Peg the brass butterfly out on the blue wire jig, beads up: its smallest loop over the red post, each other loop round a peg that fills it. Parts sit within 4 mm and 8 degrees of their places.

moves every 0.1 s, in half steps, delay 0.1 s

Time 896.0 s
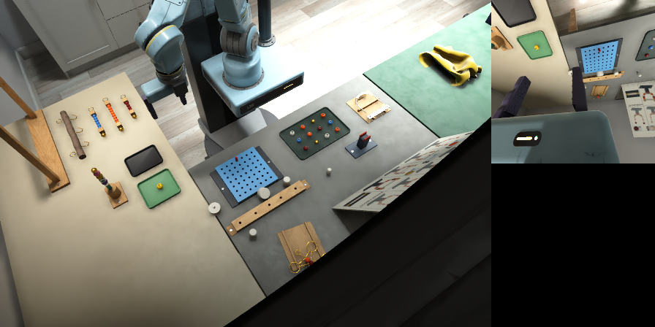C559 R444665397501600500586499551072e468599473

hold
R507504492501508502500
R517510480504518503494
R531520461506534503500
R547528444510552506496
R558536434514564504500
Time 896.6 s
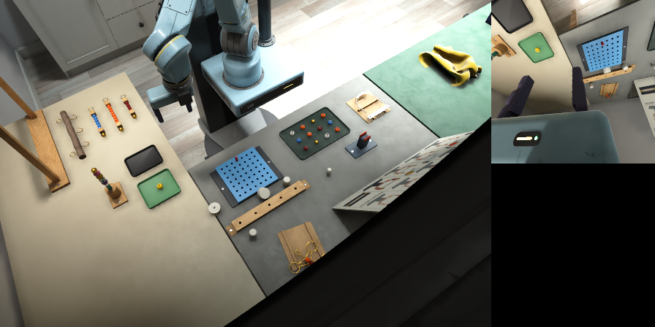C559 R449668391499600504594500534064e468600468

R562538429515568503496
R564538428514568501500
R566538427514568501496
R566538427515568499500
R565538425515568494496
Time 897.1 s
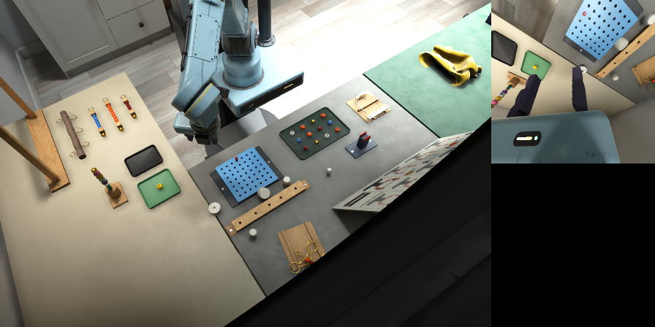C559 R465678371503598518596502472054e472611445

R566538427514568493500
R566536427511568492496
R567538426511568490500
R566536424510568488496
R567536422509568486500
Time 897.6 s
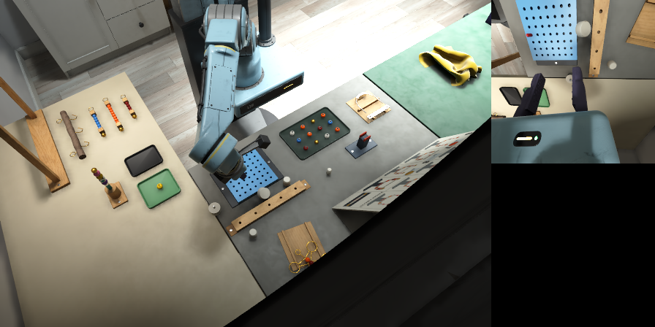C559 R483688351524595522560503420044e477629423

R567536422506568486496
R566538423505568484500
R566536420502570483496
R564536419501568484500
R564534416498568483496
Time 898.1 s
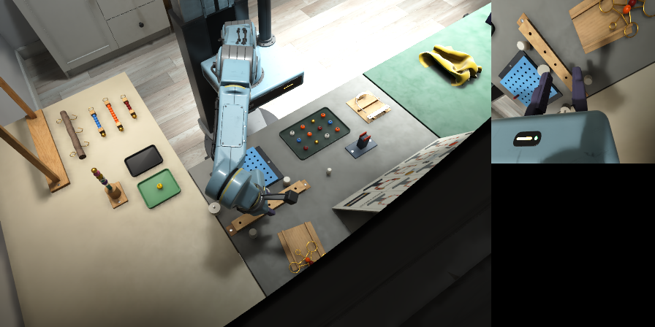C559 R501698330546589505501505400034e481648410

R562534416495568482500
R562534416492570484496
R557532420490568485500
R549532427491564487500
R534530444493548490500
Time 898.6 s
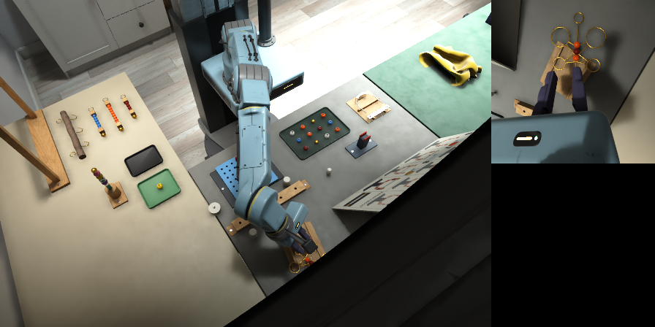C559 R519709307550581468439507421025e491661404

R520530465493526495500
R507518483
R499508494
hold
R497498499500500500500
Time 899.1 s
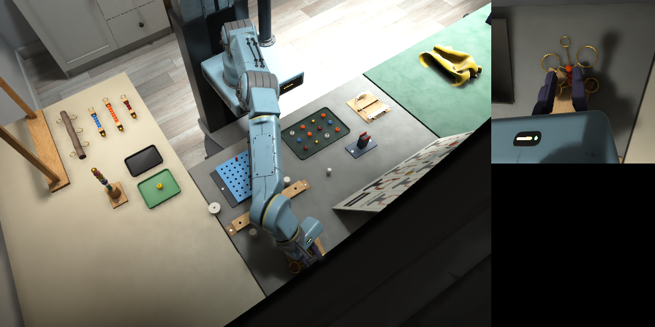C559 R521714302547579461430506428025e494665403

hold
R500500500
hold
R502508504
R504522507501500497500
R505528506
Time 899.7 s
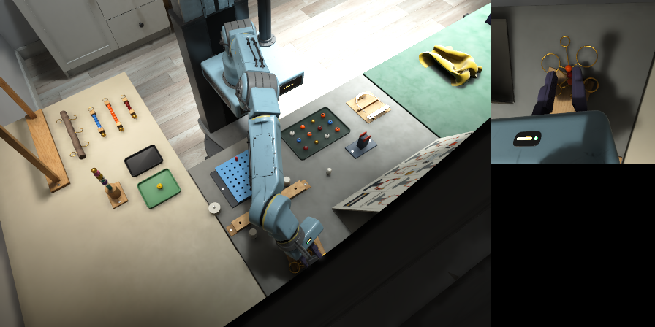C559 R521715302548579461430506428025e494664404

R505528504
R502524504
R501522502
R501516502
hold
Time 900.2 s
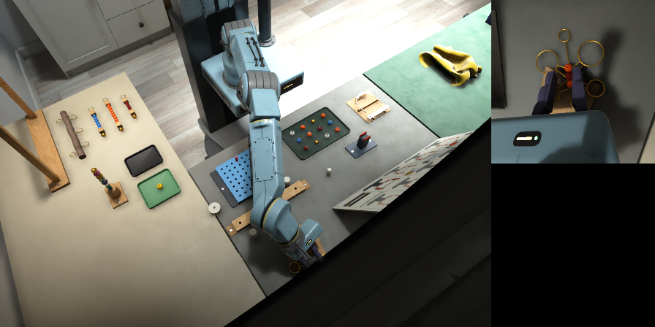C559 R522721303548578461430507429025e494665403

hold
R500500500500500500475
hold
hold
hold
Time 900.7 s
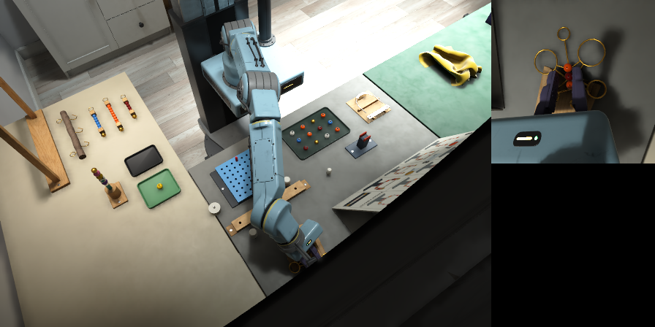C559 R522722304548578461430507429018e494665403

hold
hold
hold
hold
R500478500
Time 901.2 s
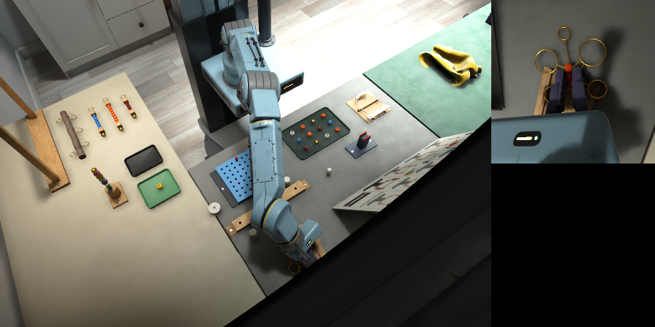C559 R522722304548578461430507429011e494665403

R498456501
R487442518498502501500
R475450538497504499500
R467464553496506497500
R464488560497506499500
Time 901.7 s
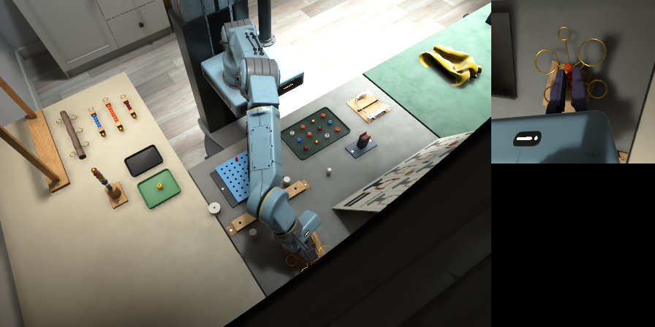C559 R520712307548578459429506429011e494653408

R458500567497506499500
R453498574497508499500
R447500584497510499500
R448500586497510499500e447430555
R445502585496508497500e443438555
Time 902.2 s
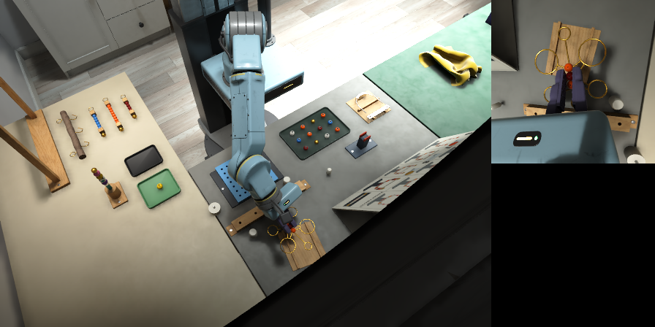C559 R508710326545576453424504435011e486630422

R447500584495508498500e447446553
R447500584496510500500e447452555
R445500585496510500500e450456556
R447502584496508497500
R449500583496508497500
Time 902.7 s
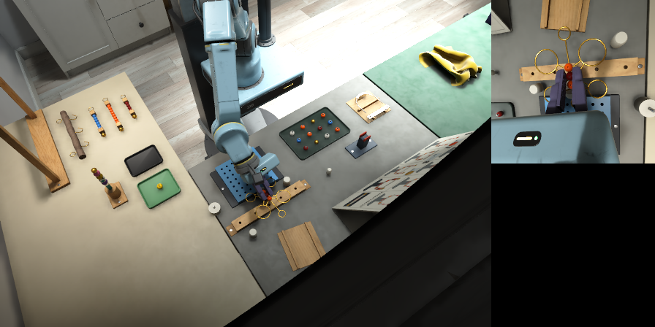C559 R494710350541573445419502442011e472616437

R448500582496510500500
R452502577496510500500
R459506564496508500500
R471512544
R485516524
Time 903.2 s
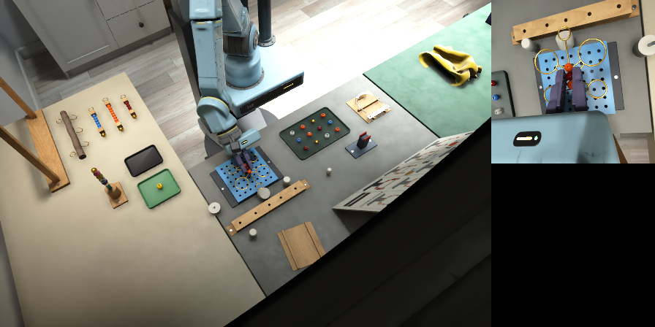C559 R482710371537570439414500449011e467608450

R493510508
hold
hold
hold
R499506503499502498500
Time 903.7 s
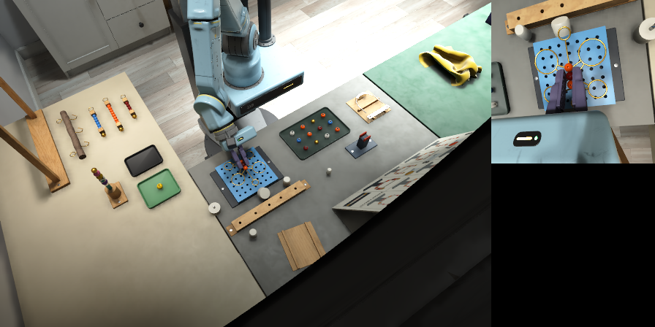C559 R479712374536570439414500449011e466608450

R498512505501502497500
R499518503
R500522500
R500524500
R500522500
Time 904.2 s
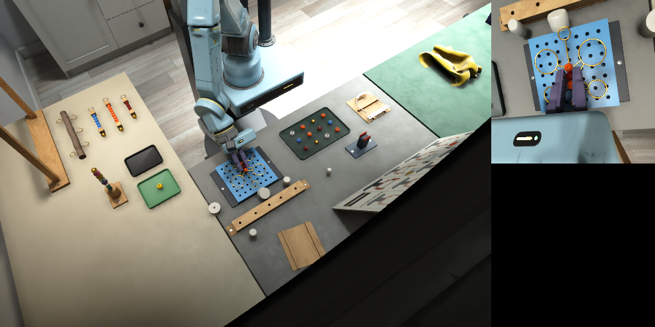C559 R479717375537570439414501450011e466610447

R500516500
R502508499
R500504500
R500502500
hold
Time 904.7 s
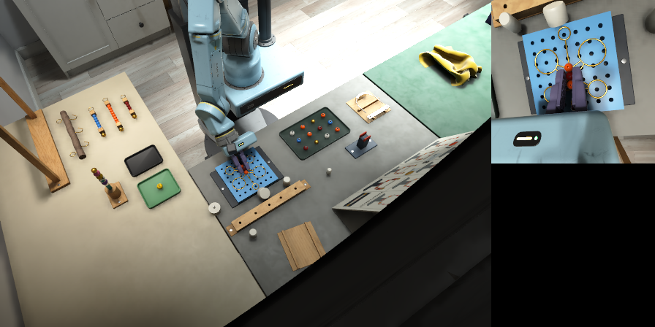C559 R479720375537570439414501450011e466611444

hold
hold
R498500501500498500510
R498500501500498500508
R500500500
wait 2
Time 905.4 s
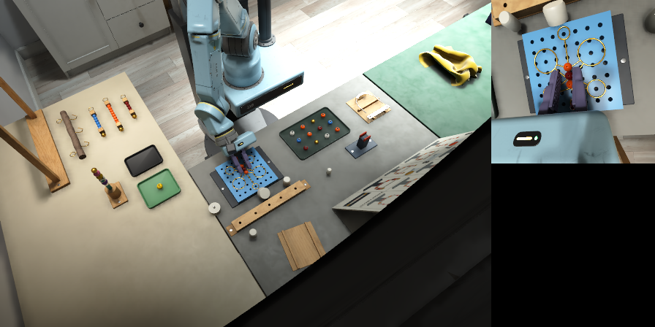C559 R479720375537570439414501449019e466611444

R497496499
R496488497
R496468497
R498452496500498500500
R498460496504488503500e477488530
